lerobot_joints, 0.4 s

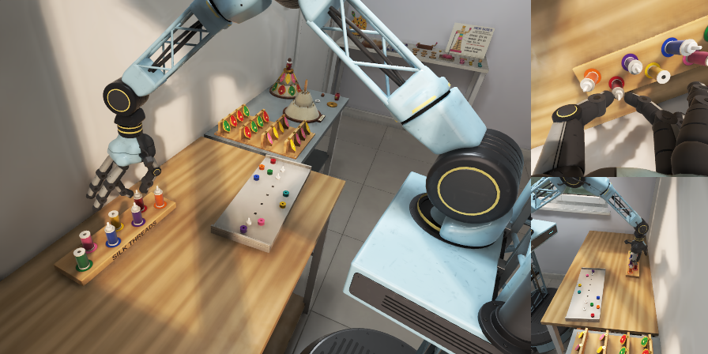R joints 1 52 23 86 -20 44 -48, 808 198 98, 2 7 -100, 26 96 8, 17, tips 0 -22 175, 30 114 165, 0 18 178, -30 111 168. Torso joints 545. Camera 94 637 713, 44 -69 -58, -81 -58 6
{"j1.pos": 1.3, "j2.pos": 52.2, "j3.pos": 22.8, "j4.pos": 85.8, "j5.pos": -20.4, "j6.pos": 43.8, "j7.pos": -47.6, "grip.pos": 11, "thumb_x.pos": 0.0, "thumb_y.pos": -22.1, "thumb_z.pos": 175.3, "index_x.pos": 30.3, "index_y.pos": 114.1, "index_z.pos": 165.3, "middle_x.pos": 0.0, "middle_y.pos": 18.3, "middle_z.pos": 177.7, "ring_x.pos": -30.3, "ring_y.pos": 110.7, "ring_z.pos": 167.9, "t1.pos": 544.9}

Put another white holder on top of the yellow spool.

{"j1.pos": 1.8, "j2.pos": 50.4, "j3.pos": 23.4, "j4.pos": 86.1, "j5.pos": -19.8, "j6.pos": 45.3, "j7.pos": -48.0, "grip.pos": 10, "thumb_x.pos": 0.0, "thumb_y.pos": -20.9, "thumb_z.pos": 176.2, "index_x.pos": 30.3, "index_y.pos": 124.1, "index_z.pos": 157.3, "middle_x.pos": 0.0, "middle_y.pos": 17.9, "middle_z.pos": 177.6, "ring_x.pos": -30.3, "ring_y.pos": 123.7, "ring_z.pos": 157.9, "t1.pos": 545.0}
